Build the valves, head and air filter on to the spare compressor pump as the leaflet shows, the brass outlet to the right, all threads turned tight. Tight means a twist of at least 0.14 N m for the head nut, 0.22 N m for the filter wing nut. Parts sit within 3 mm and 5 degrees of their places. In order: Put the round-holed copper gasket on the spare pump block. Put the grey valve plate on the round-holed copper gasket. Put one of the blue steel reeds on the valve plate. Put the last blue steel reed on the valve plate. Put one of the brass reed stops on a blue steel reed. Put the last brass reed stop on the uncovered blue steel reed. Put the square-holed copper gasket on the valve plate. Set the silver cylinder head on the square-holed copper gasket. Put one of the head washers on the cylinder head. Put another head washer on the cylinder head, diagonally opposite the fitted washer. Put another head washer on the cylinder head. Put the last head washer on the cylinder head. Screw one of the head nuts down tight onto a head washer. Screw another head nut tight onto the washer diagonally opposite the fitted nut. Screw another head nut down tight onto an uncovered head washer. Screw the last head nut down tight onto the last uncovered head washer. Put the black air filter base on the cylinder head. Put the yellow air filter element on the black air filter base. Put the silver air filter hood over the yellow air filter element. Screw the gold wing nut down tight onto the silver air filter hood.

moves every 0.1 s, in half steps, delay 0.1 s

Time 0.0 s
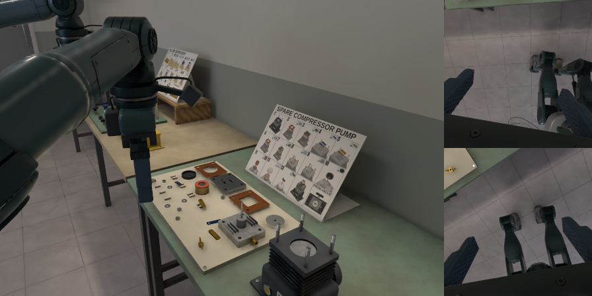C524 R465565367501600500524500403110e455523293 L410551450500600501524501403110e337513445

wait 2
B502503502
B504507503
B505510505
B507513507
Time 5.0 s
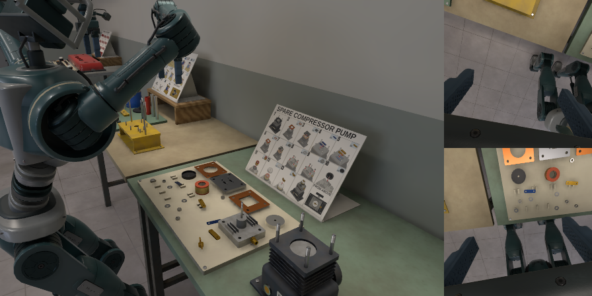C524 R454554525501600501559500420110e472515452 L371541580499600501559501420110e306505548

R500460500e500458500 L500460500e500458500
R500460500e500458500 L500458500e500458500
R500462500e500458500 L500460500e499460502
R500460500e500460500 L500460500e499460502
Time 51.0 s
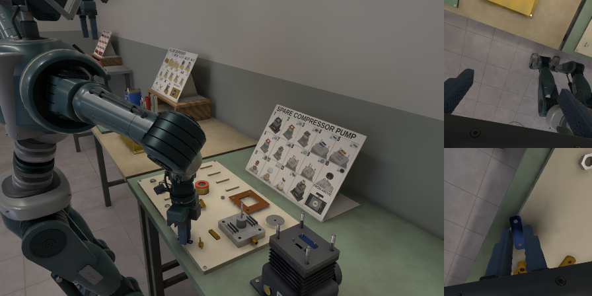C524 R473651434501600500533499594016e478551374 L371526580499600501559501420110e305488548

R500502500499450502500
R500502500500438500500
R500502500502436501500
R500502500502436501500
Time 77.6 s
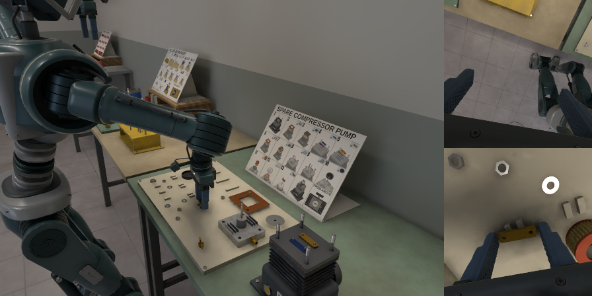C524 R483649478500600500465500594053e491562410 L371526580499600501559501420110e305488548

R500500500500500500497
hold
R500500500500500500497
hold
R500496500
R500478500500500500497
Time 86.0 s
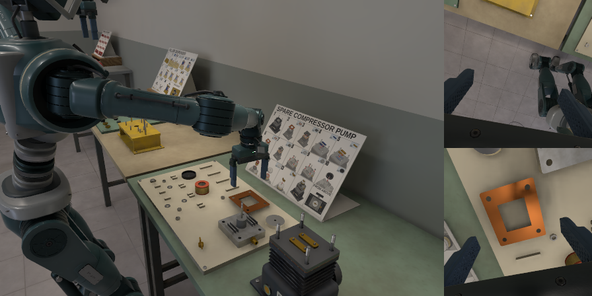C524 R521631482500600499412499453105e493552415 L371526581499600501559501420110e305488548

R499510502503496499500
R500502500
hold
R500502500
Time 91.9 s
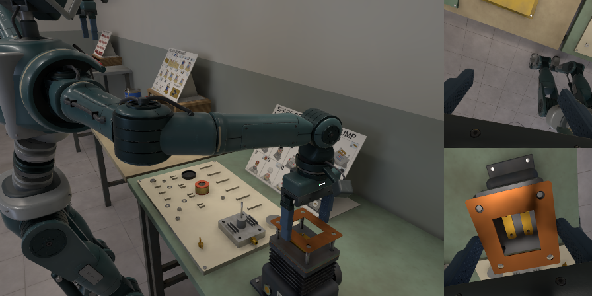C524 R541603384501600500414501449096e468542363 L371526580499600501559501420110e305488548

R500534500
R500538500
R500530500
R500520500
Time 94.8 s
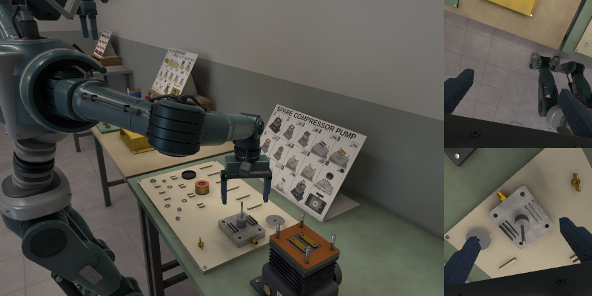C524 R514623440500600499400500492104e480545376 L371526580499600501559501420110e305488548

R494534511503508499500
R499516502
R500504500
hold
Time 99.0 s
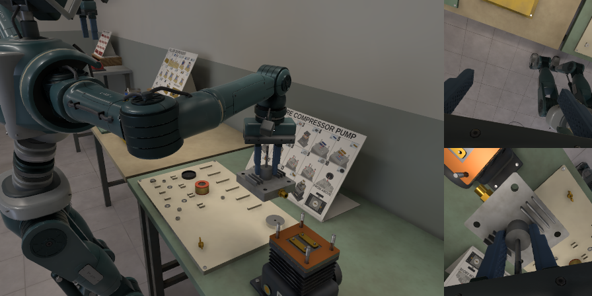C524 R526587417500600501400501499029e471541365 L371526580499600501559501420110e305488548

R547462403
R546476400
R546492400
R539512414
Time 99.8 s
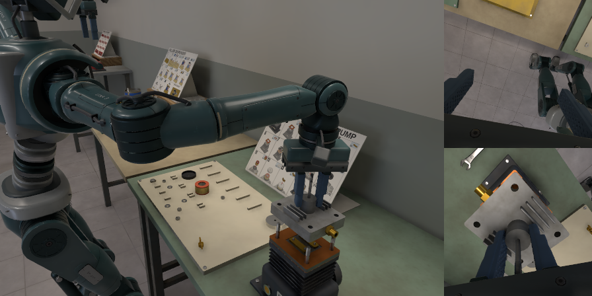C524 R541588385500600501400500499029e469541363 L371526580499600501559501420110e305488548

hold
hold
R499496502
hold
R499500502
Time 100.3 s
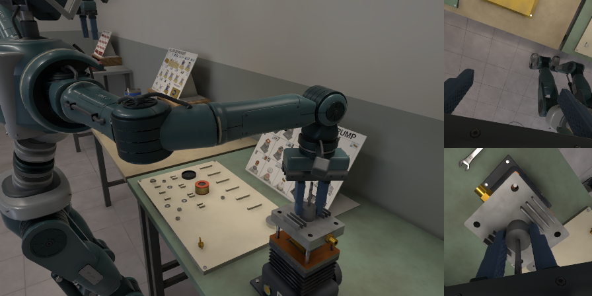C524 R542592384501600501400501499029e468542363 L371526580499600501559501420110e305488548

R500504500
R500512500
R500520500
R497528501
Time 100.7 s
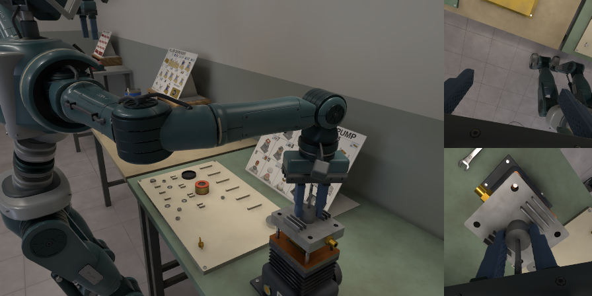C524 R542594384501600501400501499029e469542363 L371526580499600501559501420110e305488548

R497532501
R498530499
R500522500
R500512500
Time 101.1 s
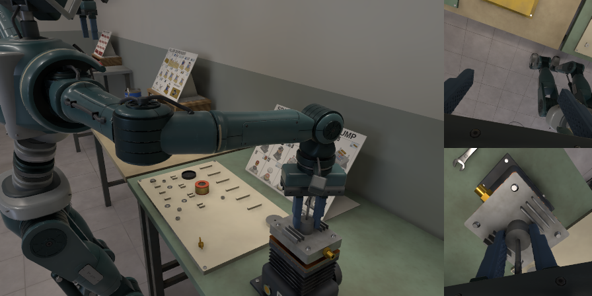C524 R542601385500600501400500499029e468542363 L371526580499600501559501420110e305488548

hold
hold
hold
R500502500500500500510
R500502500500500500505
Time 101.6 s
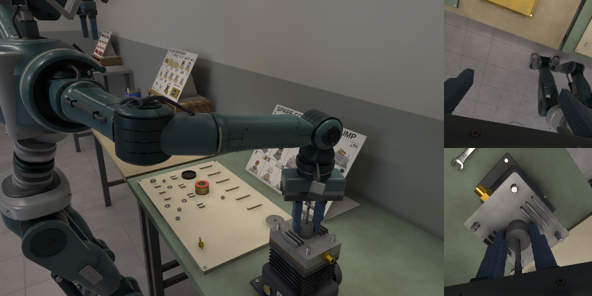C524 R542603384501600501400501499029e469542363 L371526580499600501559501420110e305488548

hold
hold
R499488502
R499468502
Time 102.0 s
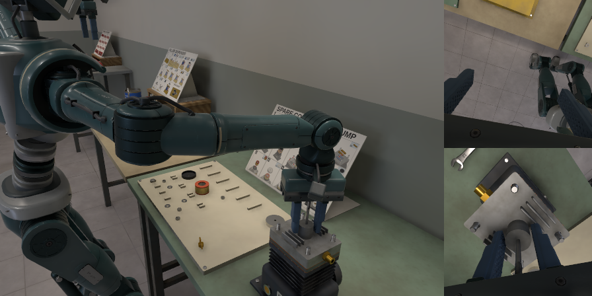C524 R542603384501600501400501499034e469542363 L371526580499600501559501420110e305488548

R487458516
R466464543
R451488567
R442516580
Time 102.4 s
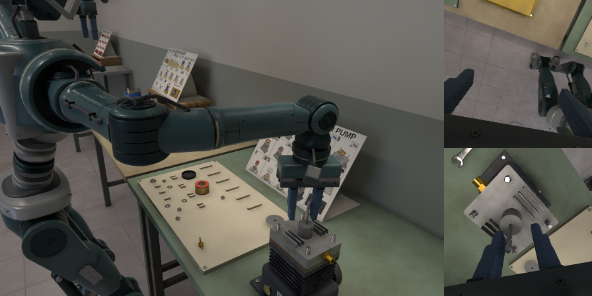C524 R540597387501600501400501499034e467542362 L371526580499600501559501420110e305488548

R437536584
R434544585
R434542585501500503500
R434542585
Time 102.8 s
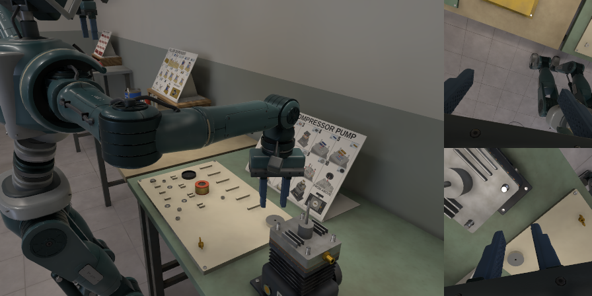C524 R526602405501600500400501499034e465542360 L371526580499600501559501420110e305488548

R436542586
R436542586500500500500
R437540584
R435540583
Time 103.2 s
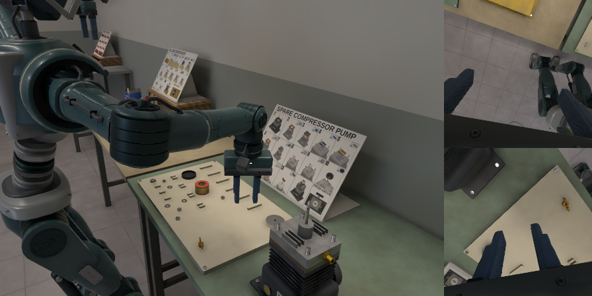C524 R512611423501600500400501499034e468543363 L371526580499600501559501420110e305488548

R437542584e542510540
R437542584
R439540585500500500500
R435542583
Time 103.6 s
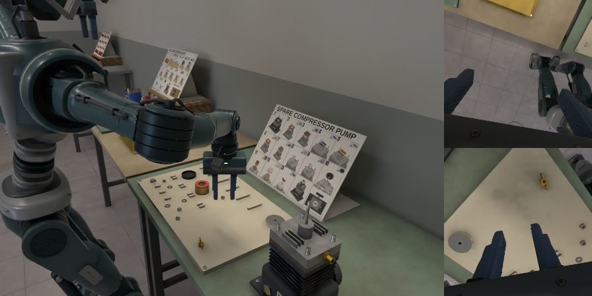C524 R499619441501600500400501499034e476545371 L371526580499600501559501420110e305488548

R434540585
R437540584
R437542584e540530591
R437542584500500500500
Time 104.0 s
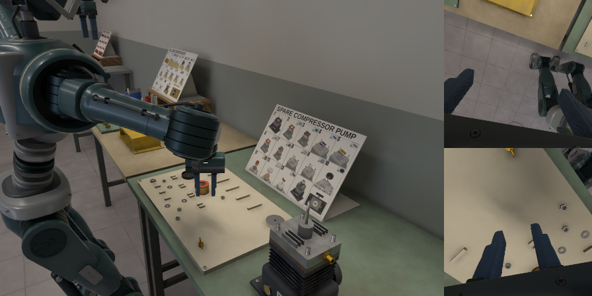C524 R485628459500600500400500499034e485551386 L371526580499600501559501420110e305488548

R440538584
R443538578
R452532565
R466522547
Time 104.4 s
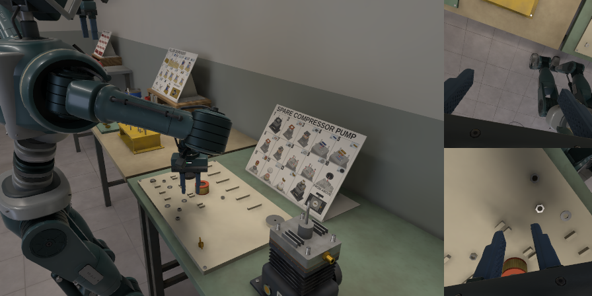C524 R472636476500600500400500499034e491559406 L371526580499600501559501420110e305488548

R481512528
R491506513
hold
hold
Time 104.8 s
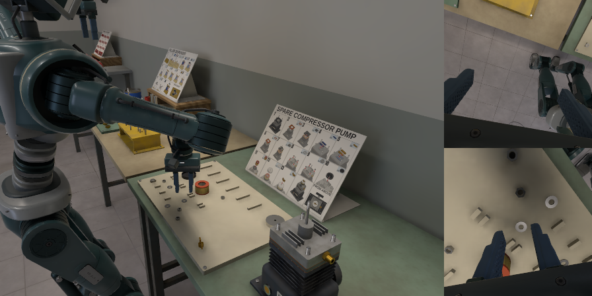C524 R467640483500600500400500499034e491563414 L371526580499600501559501420110e305488548

hold
R498518508500500500492
R498536517
R498548517
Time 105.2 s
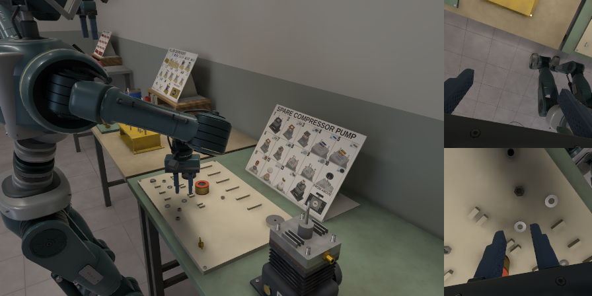C524 R467642484500600500400500499028e491563415 L371526580499600501559501420110e305488548

R499546511
R498536504
R500522500
R500510500
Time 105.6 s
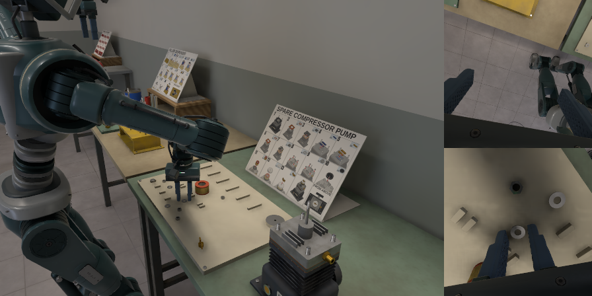C524 R467650486500600500400500499026e490568419 L371526580499600501559501420110e305488548

R500504500
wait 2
R500502500500498500497
R500502500500498500496
hold
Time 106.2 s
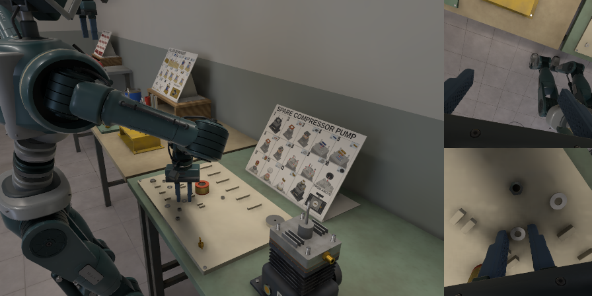C524 R467651486500600500400500499024e490569419 L371526580499600501559501420110e305488548

R500502500499500502497
hold
R498502499500500500497
hold
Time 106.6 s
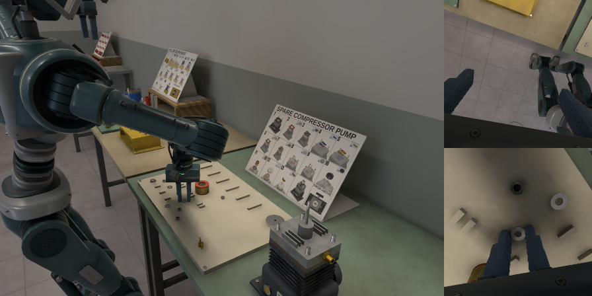C524 R467651486500600500400500499019e490569419 L371526580499600501559501420110e305488548

R498502499500500500497
hold
hold
R500502500499500502500
hold
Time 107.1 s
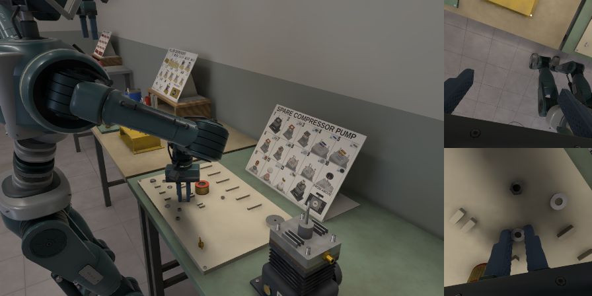C524 R467651486501600500400501499017e490569419 L371526580499600501559501420110e305488548

hold
R501482498e505484498
R506460494
R524442472500496500500
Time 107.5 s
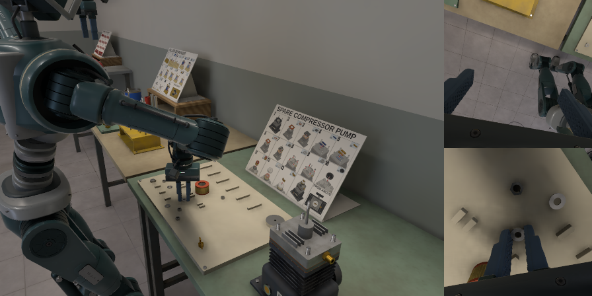C524 R467649486500600500400500499017e490568419 L371526580499600501559501420110e305488548

R543440448500492500500
R557442431500490500500
R560444425500490500500
R561446424500490500500
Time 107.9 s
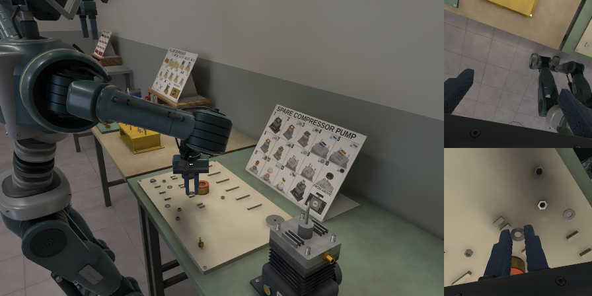C524 R476636474500600500400500493017e491559406 L371526580499600501559501420110e305488548

R561446424500490500500
R563446425499488502500
R563446425499488502500
R564446423500490500500
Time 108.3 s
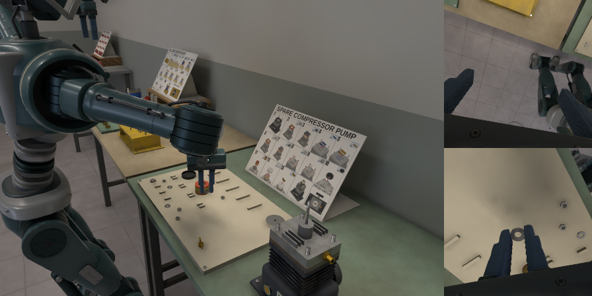C524 R489625459500600500401500485017e486551387 L371526580499600501559501420110e305488548

R562448422500490500500
R563448425500488500500
R563448425500488500500
R564446423500488500500
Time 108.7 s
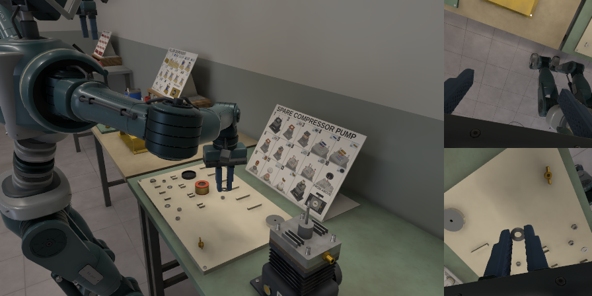C524 R502614442500600501403500477017e478545373 L371526580499600501559501420110e305488548

R564446423500490500500
R563446425500490500500
R563446425500488500500
R564448423500488500500
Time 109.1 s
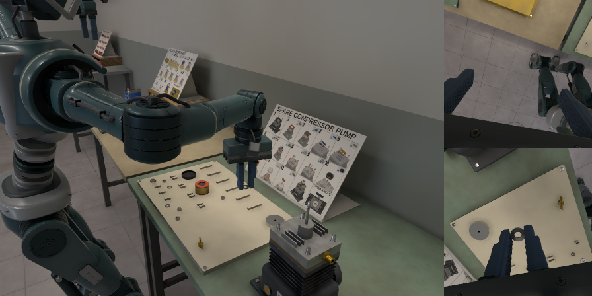C524 R514604428500600501404500471017e471543365 L371526580499600501559501420110e305488548

R564448423498488499500
R564448423498490499500
R565446424501490498500
R565448424501488498500
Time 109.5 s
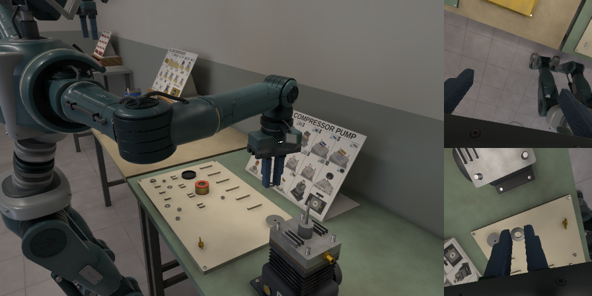C524 R529591410500600501407500462017e469542363 L371526580499600501559501420110e305488548

R565454421498488499500
R568466418498488499500
R571480418498488499500e528488528 Le498500499
R567500420498490499500
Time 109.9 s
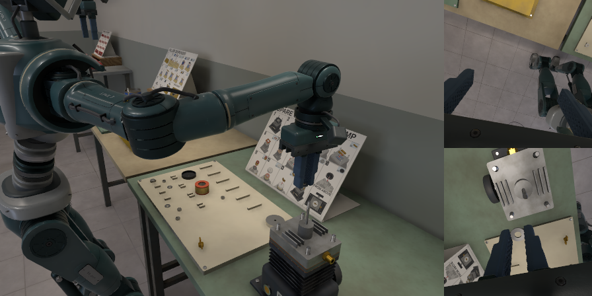C524 R541583396500600502410501456017e472541366 L371526580499600501559501420110e305488548

R561516428499492497500
R543542448499494497500
R526556468
R513560484496498498500
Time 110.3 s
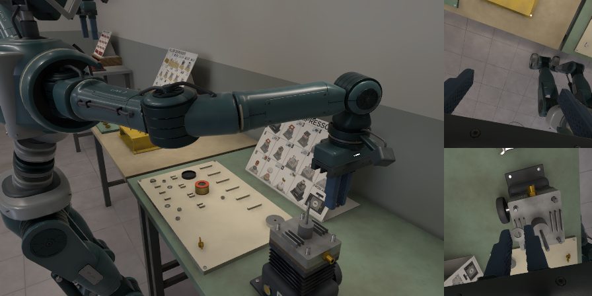C524 R553588381500600502414501450017e478540373 L371526580499600501559501420110e305488548

R505556496
R502548501
R500540500500500500500
R500524500
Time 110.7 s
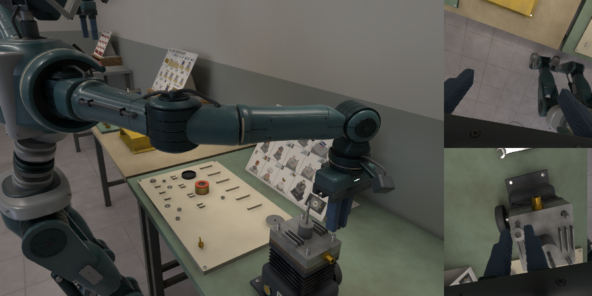C524 R555599380501600501414501449017e479542374 L371526580499600501559501420110e305488548

hold
hold
hold
R500506500502500501500
R499512502
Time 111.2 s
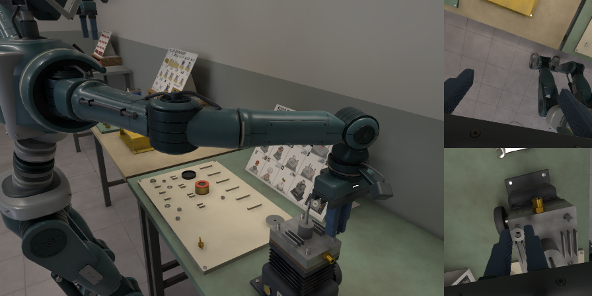C524 R554601380501600501414501449017e479543374 L371526580499600501559501420110e305488548

R499514502502500501500
R500512500
R500514500
R500514500
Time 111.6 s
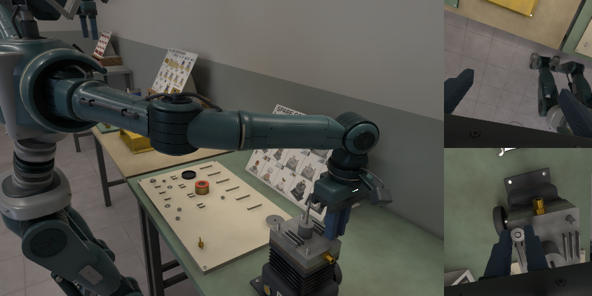C524 R554603380500600502414501449017e479544374 L371526580499600501559501420110e305488548

R500514500
R500512500
R500508500
hold
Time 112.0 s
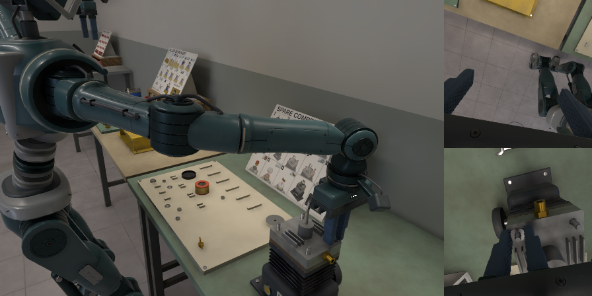C524 R554606380500600502414501449017e479545375 L371526580499600501559501420110e305488548

hold
R500502500500500500509
hold
hold
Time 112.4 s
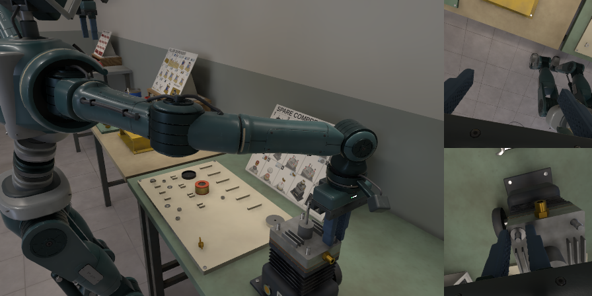C524 R554606380500600502414501449025e479545375 L371526580499600501559501420110e305488548

hold
R498490499
R498468499
R500438500
R501410503
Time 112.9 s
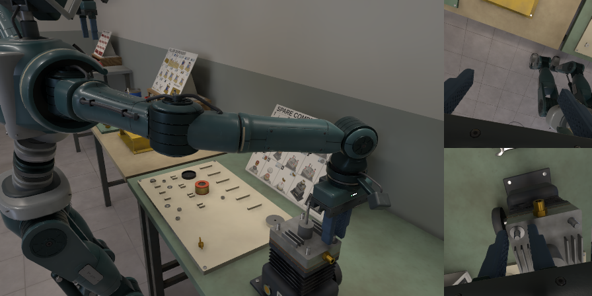C524 R554604380500600502414501449026e479544374 L371526580499600501559501420110e305488548

R493398510
R478400525
R457426543
R435462563499500502500
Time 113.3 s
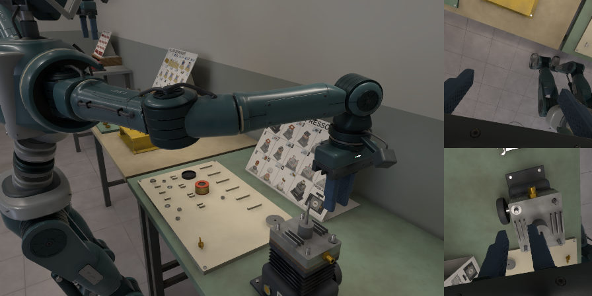C524 R552584382500600502414501449026e478540373 L371526580499600501559501420110e305488548

R421496576
R418518581
R419536579
R421548576
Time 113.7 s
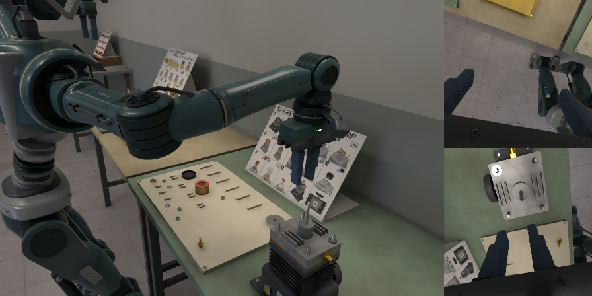C524 R538580396501600501414501449026e470541364 L371526580499600501559501420110e305488548

R422554574
R423556572501500503500
R425556573
R425556573
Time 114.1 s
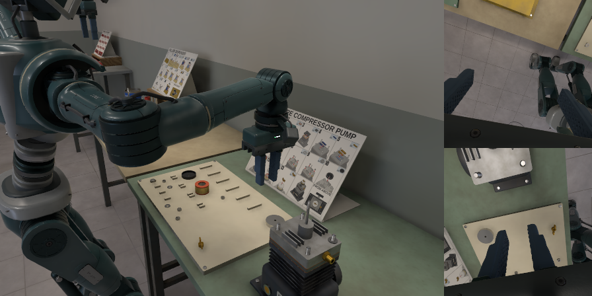C524 R522590411501600501414501449026e465541360 L371526580499600501559501420110e305488548

R425556573
R426556572500500500500
R426556572
R427554570
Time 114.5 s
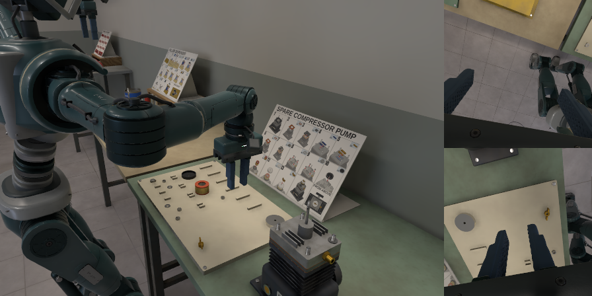C524 R508600424500600501414501449026e467542361 L371526580499600501559501420110e305488548

R426554572e536506535 Le500500500
R426554572
R429550571500500500500
R427554570
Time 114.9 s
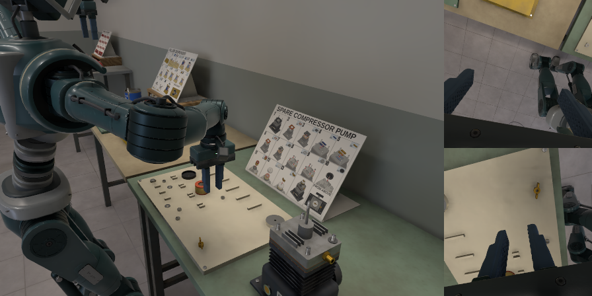C524 R493612439500600501414501449026e474544368 L371526580499600501559501420110e305488548

R429554571
R428554568500500500500
R427552570e546532592
R427552570
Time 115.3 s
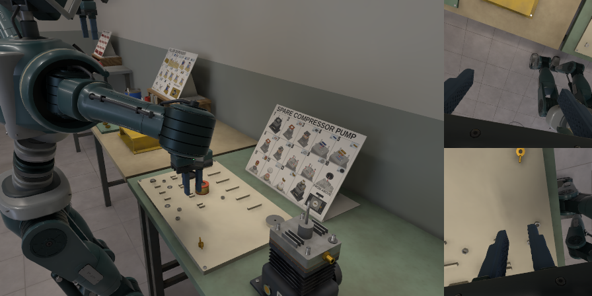C524 R476625455500600501414500449026e484549383 L371526580499600501559501420110e305488548

R432552568500500500500
R434550565
R446542555500500500500
R458530541
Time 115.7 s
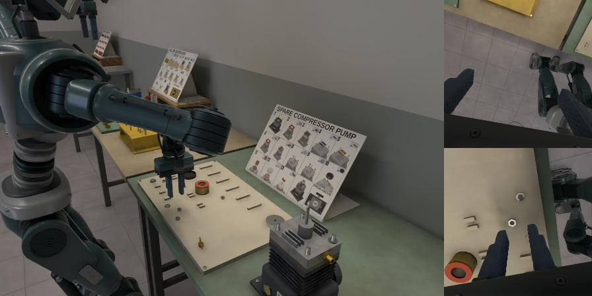C524 R461635470500600500414500449026e491558403 L371526580499600501559501420110e305488548

R476518524
hold
R499502502
hold
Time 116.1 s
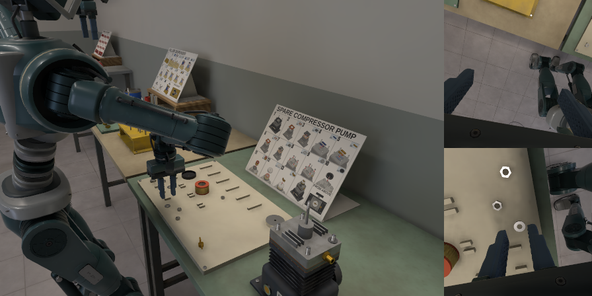C524 R455640476500600500414500449026e491563412 L371526580499600501559501420110e305488548

hold
R496518507
R491536513
R491546513
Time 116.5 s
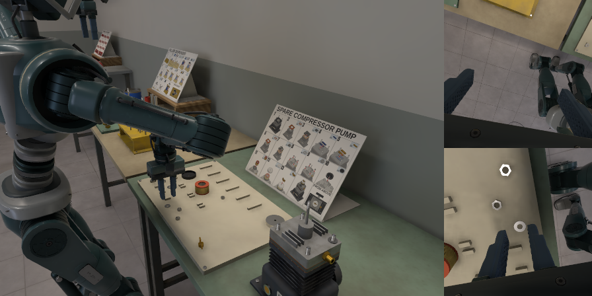C524 R454642477500600500414500449026e491564413 L371526580499600501559501420110e305488548

R494544508
R499536502
R500524500e498506508
hold
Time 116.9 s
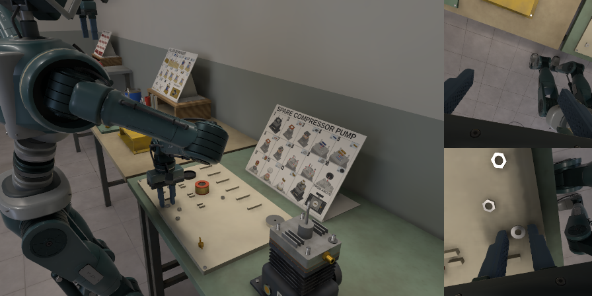C524 R453650478500600500414500449026e489569416 L371526580499600501559501420110e305488548

R500502500
R500502500
hold
R500502500500500500497
hold
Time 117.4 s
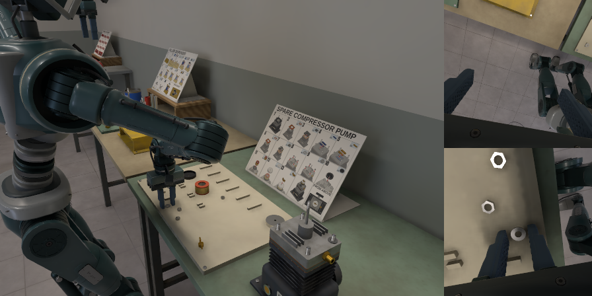C524 R453651478500600501414500449026e489569417 L371526580499600501559501420110e305488548

R498502499498498499497
hold
R498502499499500502497
hold
